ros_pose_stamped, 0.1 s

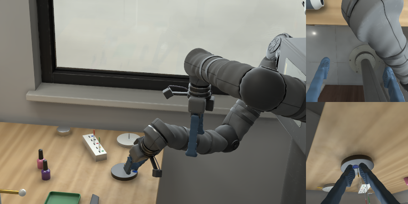R 591 -122 44, 29 -50 -81, 87 50 0, 10. L 413 48 242, 0 0 -100, -36 -93 0, 124. Camera 743 1344 1012, -13 -89 -43, -99 13 3
right_pose: {position: {x: 0.5909, y: -0.1224, z: 0.0439}, orientation: {x: 0.477, y: 0.824, z: -0.152, w: 0.265}}
right_gripper: {position: 0.0105}
left_pose: {position: {x: 0.4132, y: 0.0480, z: 0.2424}, orientation: {x: 0.983, y: -0.185, z: 0.001, w: 0.000}}
left_gripper: {position: 0.1240}

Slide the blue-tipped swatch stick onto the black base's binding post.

right_pose: {position: {x: 0.5909, y: -0.1214, z: 0.0359}, orientation: {x: 0.477, y: 0.824, z: -0.152, w: 0.265}}
right_gripper: {position: 0.0000}
